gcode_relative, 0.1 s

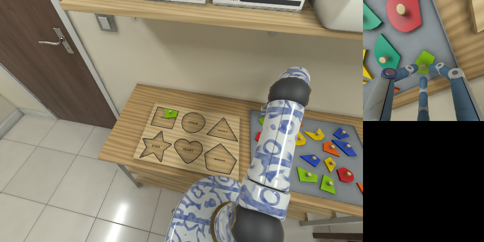R 623 -195 821, -1 1 -100, 87 50 0, 26, tips 0 -21 146, 18 10 146, -18 10 147. Base. Camera 11 165 1527, 56 11 -82, 20 -98 0

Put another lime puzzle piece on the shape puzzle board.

G91 G1 X0.6 Y-0.6 Z0.0 A0.0 B0.0 C0.0 S26.5
